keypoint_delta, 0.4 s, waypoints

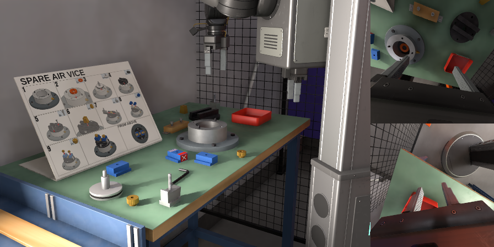R 404 317 1457, 0 100 0, 15 0 -99, 47. L 108 198 1412, 0 100 0, 50 0 86, 110. Base. Camera 427, 0 27 96, 100 2 0

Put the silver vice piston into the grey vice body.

R500500500 L500500500 B505501640
